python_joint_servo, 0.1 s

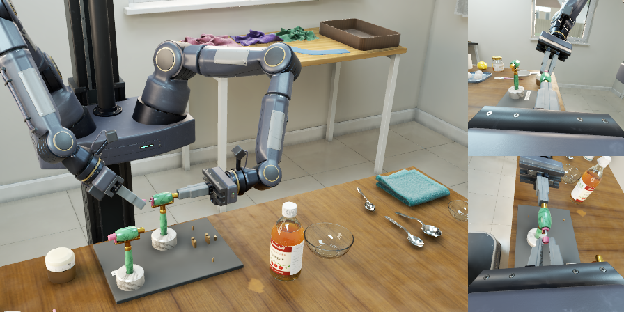R joints 2 44 -2 107 60 31 24, 500 -58 139, 22 69 -68, 95 -1 30, 12. L joints 32 71 24 84 46 66 36, 501 49 138, -1 -100 0, -100 1 0, 0. Torso joints 525. Base. Camera 1553 -327 794, -81 39 -45, 43 90 2
right.servo_j([0.037, 0.765, -0.026, 1.859, 1.047, 0.540, 0.427])
right.gripper.move(0.012)
left.servo_j([0.564, 1.246, 0.416, 1.467, 0.802, 1.153, 0.636])
left.gripper.move(0.000)
torso.move(0.525)
base.move(0.000, 0.000, 0.000)

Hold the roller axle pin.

right.servo_j([0.033, 0.770, -0.026, 1.855, 1.047, 0.537, 0.429])
right.gripper.move(0.000)
left.servo_j([0.564, 1.247, 0.415, 1.464, 0.801, 1.155, 0.637])
